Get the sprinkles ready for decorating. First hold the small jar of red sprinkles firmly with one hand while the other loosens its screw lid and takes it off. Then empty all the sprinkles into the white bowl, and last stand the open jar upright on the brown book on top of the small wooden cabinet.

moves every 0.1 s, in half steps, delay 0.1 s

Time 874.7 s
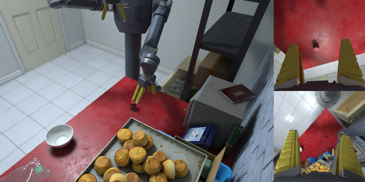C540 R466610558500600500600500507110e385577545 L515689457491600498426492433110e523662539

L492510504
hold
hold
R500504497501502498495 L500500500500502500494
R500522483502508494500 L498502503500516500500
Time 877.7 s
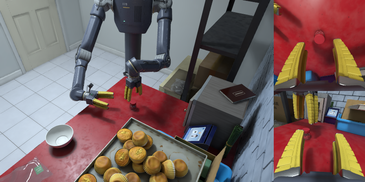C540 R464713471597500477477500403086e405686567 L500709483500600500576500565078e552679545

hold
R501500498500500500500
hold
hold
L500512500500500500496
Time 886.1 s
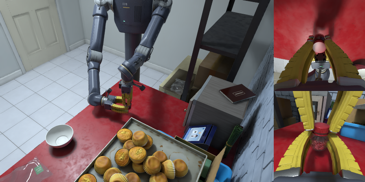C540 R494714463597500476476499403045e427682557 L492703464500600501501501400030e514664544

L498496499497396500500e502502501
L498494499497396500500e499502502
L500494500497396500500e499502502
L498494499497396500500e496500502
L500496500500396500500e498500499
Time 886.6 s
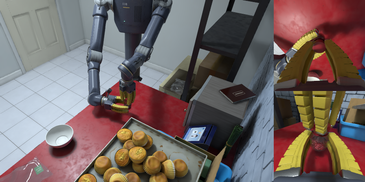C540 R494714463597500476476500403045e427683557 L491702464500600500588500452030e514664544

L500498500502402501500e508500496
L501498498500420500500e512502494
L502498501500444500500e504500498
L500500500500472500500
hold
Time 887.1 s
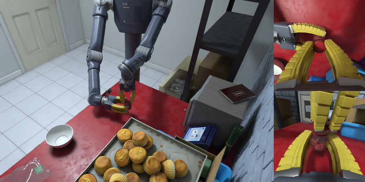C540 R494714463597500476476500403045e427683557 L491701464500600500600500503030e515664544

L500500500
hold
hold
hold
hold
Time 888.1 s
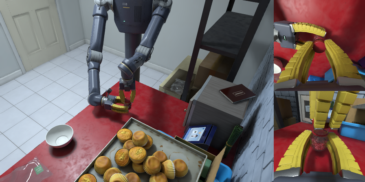C540 R494713462597500476476500403045e427682557 L492698464500600499600500498030e516664543

R463486473510518490500 L532494507502544501500e546518492
R439480458515530486500 L538512509502558501500e555526496
R424474444519540481500 L538528509502566501500e550528502
R415472437521544478500e488534536 L532544507500572500500e538530509
R413472436521544478500 L528556506500576500500e530530513
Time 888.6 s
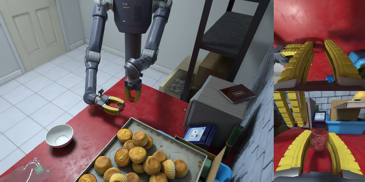C540 R477708451586492450452518414045e422688563 L501703466500600500586500449030e528670543

R415476440521544478500 L524566505500578500500e524530515
R415478440521546478500 L519572504500578500500e520528517
R417482441523546479500 L519574504498578499500e520528517
R418486442524544478500 L518574503497578500500e518526516
R422490444521544478500 L515570504499570502500e515522514
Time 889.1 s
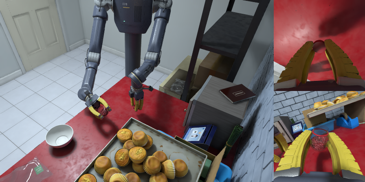C540 R455703435558492419430545445045e422692568 L507722467500600500529500404030e533678547

R422492444521546478500 L513566502500562500500e512516511
R423496446521546478500 L509556502500550500500e506512509
R428500449523544479500 L502542501499534502500e502508507
R442502457519536484500 L500524500497518500500
R454502468514528488500 L500512500498508499500
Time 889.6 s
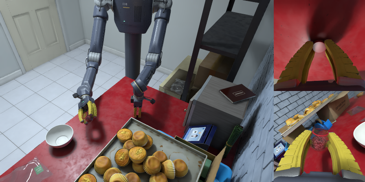C540 R435702422523501403426566483045e423690565 L509735467500600500490500401030e535680549

R463502470511524488500e462472477 L500506500500506500500
R464500471512524487500e438456469 L500504500
R454506468515528486500e433444460 L500504500500502500500
R448508469514528488500e459442457
R446510465517528487500e495448456
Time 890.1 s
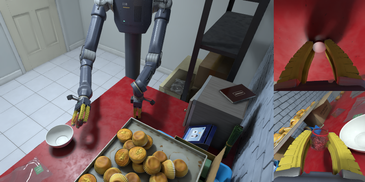C540 R424702415500510401434575508045e412680557 L509736467500600500486500401030e535680549

R441508459519534484500
R444506458520536483500
R458506469515528486500
R476504482510516493500
R492502491505508496500
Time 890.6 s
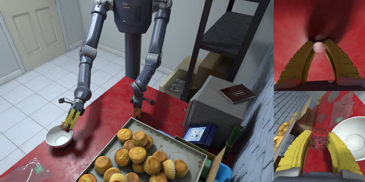C540 R411704407478525406448579533045e420666545 L508736467500600500486500401030e535680549

hold
hold
R502500501
hold
hold
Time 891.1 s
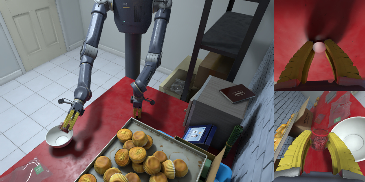C540 R411704406477526406450579534045e421666545 L508736467500600500486500401030e535680549

hold
hold
hold
hold
R500504500496504485500 L500504500500500500533
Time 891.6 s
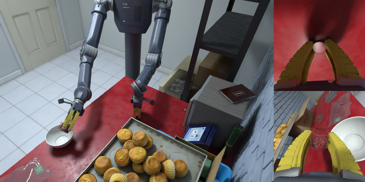C540 R411704406477526406449579534045e421666545 L508736467500600500486500401030e535680549

R498508499492510467500
R500510500488514446500
R500512500484518434500
R496512502484518434500
R494508501487518440500 L500498500
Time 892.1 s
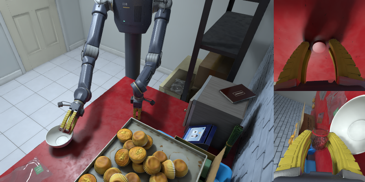C540 R411707406477526406497596527045e425666544 L509736467500600500486500401059e535680549

R492506501488516446500 L499480502
R492504501488514452500 L501458498499502502503
R490502503489512454500 L507436490499516504500
R490500503489512457500 L513424480497534508508e524480478
R490502503491512458500 L518420469494554511500e522474474
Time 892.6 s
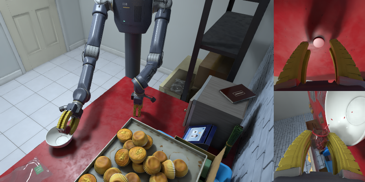C540 R408708407477526406543589514045e425666545 L510724465497600498474498404064e539678547

R490502503491512458500 L521422465492566514510e519470471
R489502502491510461500 L525424463491570516500e517466470
R488502503490510463500 L525426466488572516500e516466472
R486504502490510460500 L523426469485572516500e516468475
R485504504490512460500 L523426472483570517500e517468477
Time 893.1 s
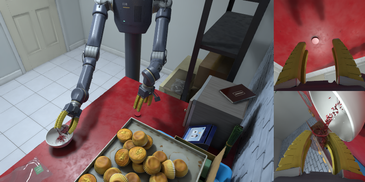C540 R405709408477526406574567501045e425667545 L516703456481598496423482439074e543670539

R485504504491512458500 L524426478480570517500e518472479
R484506505491512456500 L526426482477568518500e527474480
R482506504490514453500 L525424486473566517500e531480485
R482508504490514453500 L526420489467564518500e531484488
R485506504491512461500 L526416495461560519500e531494495
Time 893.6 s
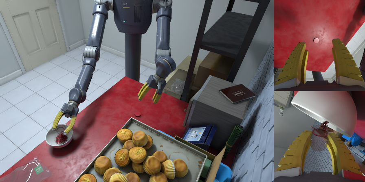C540 R400710409477526406595527484045e425668546 L523680451459590490409459509074e550664535

R488504503493508472500 L531414498457556518500e528500499
R494502501496504485500 L532412504451552516500e522506504
L530412510445548514500e520512507
L529412514440544510500e514518511
L533412519438540506500e509518512
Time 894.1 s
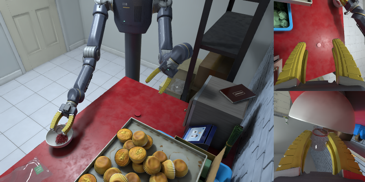C540 R399711409477526406597517481045e425668545 L531658453441576473429466561074e557666536

R500500500 L531416523439534505500e497516510
L528424523442530504500e490512507
L520444517456524502500e488506503
L512466511472514501500
L504484505487506500500
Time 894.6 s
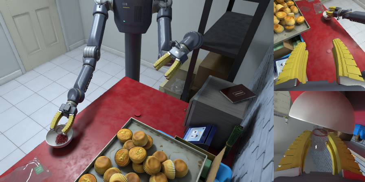C540 R399711409477526406597517481045e426668545 L537641458430558457448500585074e555669538

L500496503496502499500
hold
hold
R506492502500498507500
R514486501501496516500
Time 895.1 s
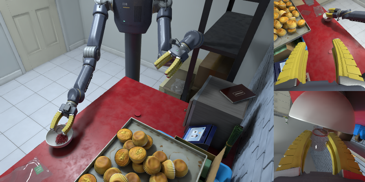C540 R399710409477526406596519481045e426668546 L537640458430558457448500585074e555669538

R520484503503496520500
R522482504503494522500
R540468507505490541500
R566450512508482566500
R590440517506478579500
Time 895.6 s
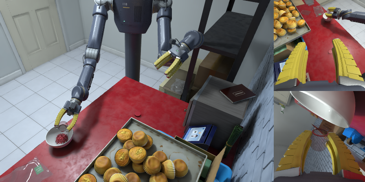C540 R409702411476523405585552491045e424676552 L537640458430558457448500585074e555669538

R596444521502474581500
R600448527499470579500
R603452532494468578500e456516522
R607454534492464578500e448504516
R610458537492462578500
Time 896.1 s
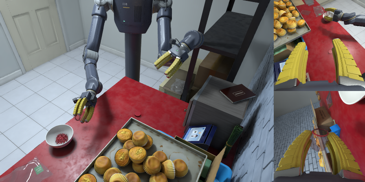C540 R437688418491509401526596506045e416682559 L537640458430557457448500585074e555669538

R609458538490462577500
R611460538487462575500
R611462538486462572500
R615462540483464570500
R613464539479464569500
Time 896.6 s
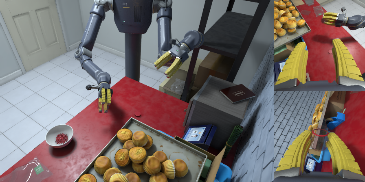C540 R469679429521502402458590493045e405675556 L537640458430558457448500585074e555669538

R616466538476464567500e484440461
R617466540472466561500e498440459
R622468540467466558500
R622470540464464555500
R625470543462464554500
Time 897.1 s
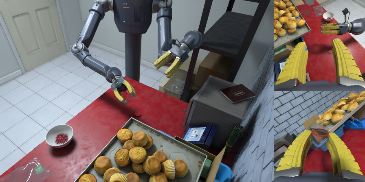C540 R501671440550497414424547455045e406662546 L537640458430558457448500585074e555669538

R621474542465466551500
R617476540465466547500
R592482531473472537500
R559488521481482526500
R527492510490492513500
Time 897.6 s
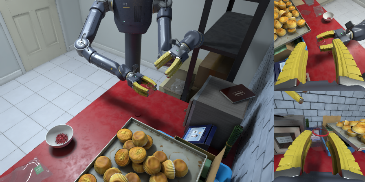C540 R528666450572499430430500428045e415650538 L537640458430558457448500585074e555669538

R510496503
R501498498500498500500
hold
hold
L492508494
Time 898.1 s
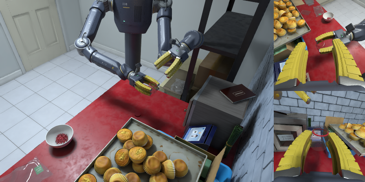C540 R529666450573500431431500427045e416650537 L537640458430558457448500585074e555669538

L484520488
L473532483e452504504
L469540482500500500497e441502506
L463542480
L465540479
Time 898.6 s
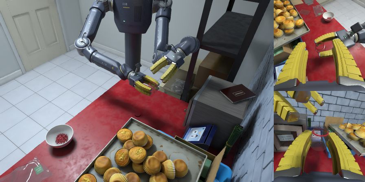C540 R529666450572500431431500428045e416650537 L530649454430557458448500586074e544670539

L471532481
L476524485500500500486
L483516490
L490510493
L495504496
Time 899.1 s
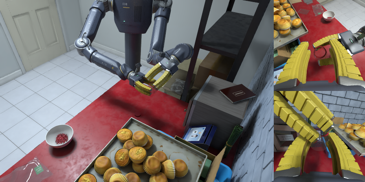C540 R529666450572500431431500428045e416650537 L524655450430557458448500586059e537669540

hold
hold
L500500500500500500460
L500500500500500500460
L500500500500500500460
hold
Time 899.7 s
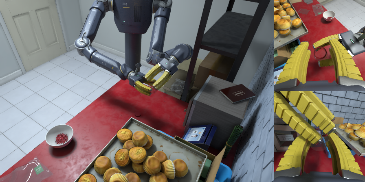C540 R529666450572500431431500428045e416650537 L524655450430557458448500586050e536669540

L500500500500500500460
L500500500500500500460
L500500500500500500465
R502498501
R502498501500500500500
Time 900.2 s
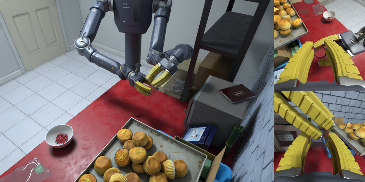C540 R529666449572500431431500428045e416649537 L524655450430557457448500585031e536669540

hold
hold
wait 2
R502498501499500502538
hold
hold
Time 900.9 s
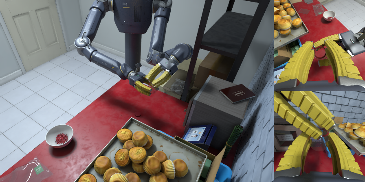C540 R529666449572501430430500428045e416648537 L524655450430557457448500585031e536669540

R502498501498498499500
hold
hold
hold
hold
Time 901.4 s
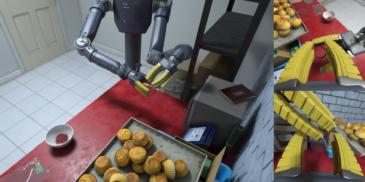C540 R529666450572500431431500428085e416649537 L524655450430557458448500586031e536669540

hold
hold
R492504507 L508494493
R483508517 L520486483
R469512529e460496507 L546478475500490500500
R456516542e445498514 L578472476500474500500
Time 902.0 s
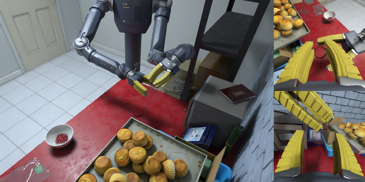C540 R524668454572500431431500428085e411649538 L531652446432557454444500583031e539666537

R447518548e436508522 L597466483498460499500
R449520549e437514528 L607468490498450499500
R457516541 L614472494500444500500
R471512529 L617474497501444498500
R484506515 L617474497501444498500
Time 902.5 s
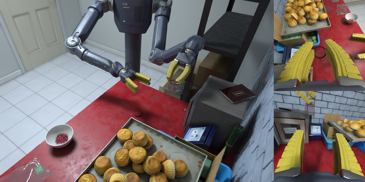C540 R513672465572500431431500428085e397651544 L561644443460557429413500549031e541665536

L617476497500444500500
L618480498500446500500
L621484498501446498500
L624488497501448498500
L623492499500450497500
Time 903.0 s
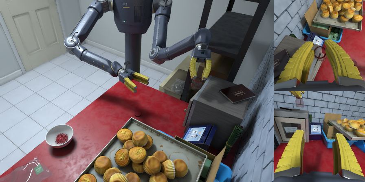C540 R513672465572500431431500428085e396652545 L593639442497558418400499503031e542659533

L626498498500452497500
L627502500501452498500
L630506499500454500500
L627508500498456499500
L622508500500458497500e536478489
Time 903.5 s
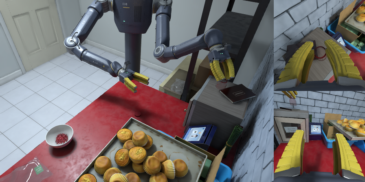C540 R513672465572500431431500428085e396652545 L624640442527558423406499466031e550654529

L610508499500462497500
L584506500498472499500
L556506502500482500500
R499500502 L530504500500488500500
hold
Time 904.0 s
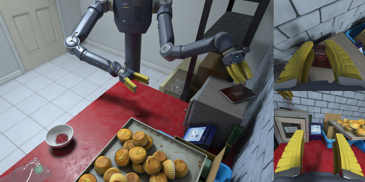C540 R513672465572500431431500428085e396652545 L644641441544558431416499446031e558650528

hold
hold
hold
L500506500
L500514500
L500522500
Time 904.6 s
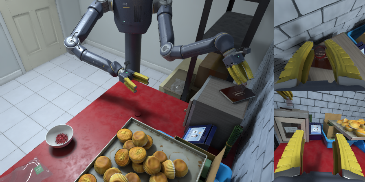C540 R513672465572500431431500428085e396652545 L644643441545557431416500445031e558651528

L500524500
L500520500
L500514500
hold
hold
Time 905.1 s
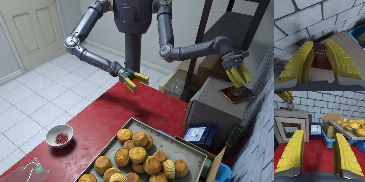C540 R513672465572500431431500428085e396652545 L644647441545557431416500445031e558653529

L500506500502500501534
hold
hold
hold
hold
hold
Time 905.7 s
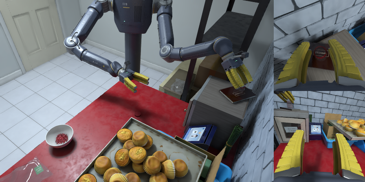C540 R513672465572500431431500428085e396652545 L644647441545558431416500445066e558653529

L500498500
hold
L499498502
L493492512503498502500
L483484527506494505503
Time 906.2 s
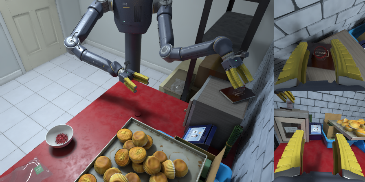C540 R513672465572500431431500428085e396652545 L644647442544558432417500445066e557653529

L471474546511488508500
L460468560514482511511
L454466568516480512500e442464487
L454468568516480512514
L465476554513484510500
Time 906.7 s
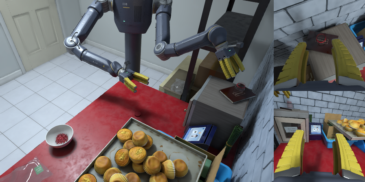C540 R513672465572500431431500428085e396652545 L634638458548569446425500433081e545647527

L477484535510488507500
L490494517
L496498505503498502500
hold
hold
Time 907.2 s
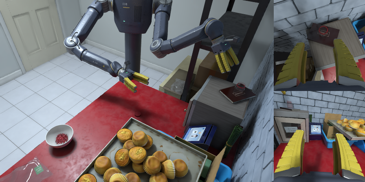C540 R513672465572500431431500428085e396652545 L631636463548573452429500430081e541643526

hold
hold
hold
hold
hold
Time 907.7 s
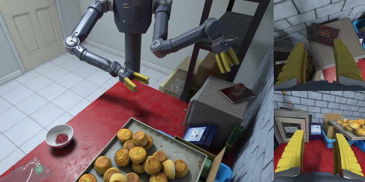C540 R513672465572500431431500428085e396652545 L631636463548573452429500430081e541643526

hold
hold
hold
hold
hold
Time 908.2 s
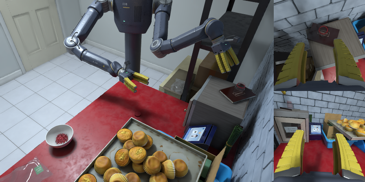C540 R513672465572500431431500428085e396652545 L631636463548573452429500430081e541643526

done
